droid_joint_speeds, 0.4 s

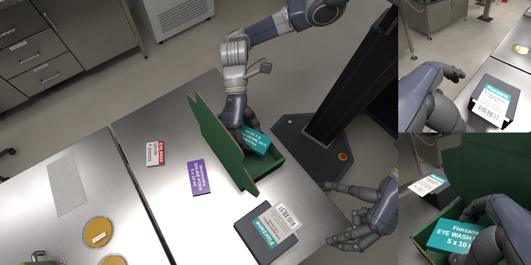R joints 55 56 -58 106 72 -72 38, 505 -123 1007, -4 61 -79, 99 14 6, 51, tips 15 12 124, 24 78 125, 7 78 125, -10 43 56, -22 42 51. L joints 51 92 -76 112 52 -72 115, 556 128 1071, 39 -55 -74, -82 -58 0, 96, tips 15 12 123, 24 -105 124, 6 -106 125, -10 -40 66, -22 -39 59. Torso joints 530. Base. Camera 765 13 1617, -25 -38 -89, -69 71 -11

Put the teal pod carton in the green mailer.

[-0.05, 0.01, -0.01, -0.01, -0.04, 0.01, 0.05, 0.62, 0.000, 0.000, 0.000, 0.000, 0.000, 0.000, 0.000, 0.000, 0.000, 0.000, 0.000, 0.000, 0.000, 0.000, 0.000, 0.00, 0.00, 0.00, 0.00, 0.00, 0.00, 0.00, 0.00, 0.000, 0.000, 0.000, 0.000, 0.000, 0.000, 0.000, 0.000, 0.000, 0.000, 0.000, 0.000, 0.000, 0.000, 0.000, 0.000, 0.000, 0.000, 0.000]
